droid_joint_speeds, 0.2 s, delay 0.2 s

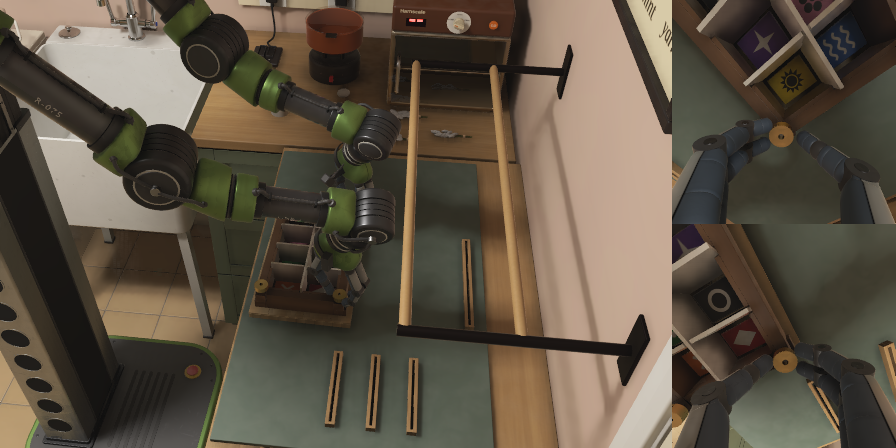R joints -8 36 42 20 -110 33, 600 -117 83, 4 -1 -100, 92 -40 4, 23, tips 0 -20 145, 12 20 146, -12 20 146. L joints -14 37 40 -19 -109 -32, 605 125 84, 3 -3 -100, -71 70 -4, 27, tips 0 22 145, 12 -21 147, -12 -22 146. Torso joints 839. Base. Camera 682 -976 1091, -7 72 -69, 99 11 1

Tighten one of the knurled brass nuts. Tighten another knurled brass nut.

[0.00, 0.01, -0.03, 0.00, 0.01, -0.01, 0.78, 0.000, -0.006, 0.000, 0.000, 0.009, 0.001, 0.000, 0.006, 0.000, 0.00, -0.01, -0.01, 0.00, 0.02, 0.00, 0.79, 0.000, 0.000, 0.000, 0.000, 0.000, 0.000, 0.000, 0.000, 0.000, 0.000, 0.000, 0.000, 0.00]
